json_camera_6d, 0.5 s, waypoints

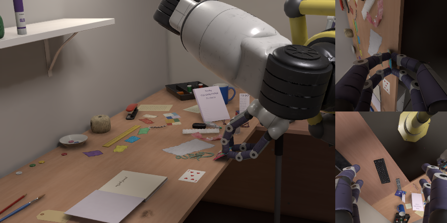R 696 -273 1674, 5 96 29, -87 18 -46, 202, tips 29 -117 235, 29 116 235, -29 116 235, -29 -116 235. L 228 128 1601, -61 62 49, 67 74 -9, 0, tips 30 10 234, 29 -12 234, -29 -9 235, -29 13 234. Camera 634, -5 -96 -29
{"right": {"position": [0.696, -0.273, 1.674], "rotation": [0.496, 0.228, -0.838, -0.867, 0.181, -0.464], "gripper": 0.202, "thumb": [0.029, -0.117, 0.235], "index": [0.029, 0.116, 0.235], "middle": [-0.029, 0.116, 0.235], "ring": [-0.029, -0.116, 0.235]}, "left": {"position": [0.228, 0.128, 1.601], "rotation": [0.418, -0.279, 0.865, 0.672, 0.736, -0.087], "gripper": 0.000, "thumb": [0.030, 0.010, 0.234], "index": [0.029, -0.012, 0.234], "middle": [-0.029, -0.009, 0.235], "ring": [-0.029, 0.013, 0.234]}}

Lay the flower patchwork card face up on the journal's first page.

{"right": {"position": [0.696, -0.273, 1.674], "rotation": [0.496, 0.228, -0.838, -0.867, 0.181, -0.464], "gripper": 0.202, "thumb": [0.029, -0.117, 0.235], "index": [0.029, 0.116, 0.235], "middle": [-0.029, 0.116, 0.235], "ring": [-0.029, -0.116, 0.235]}, "left": {"position": [0.216, 0.096, 1.596], "rotation": [0.418, -0.281, 0.864, 0.674, 0.734, -0.087], "gripper": 0.000, "thumb": [0.030, 0.002, 0.230], "index": [0.029, 0.000, 0.229], "middle": [-0.029, 0.004, 0.229], "ring": [-0.029, 0.000, 0.229]}}
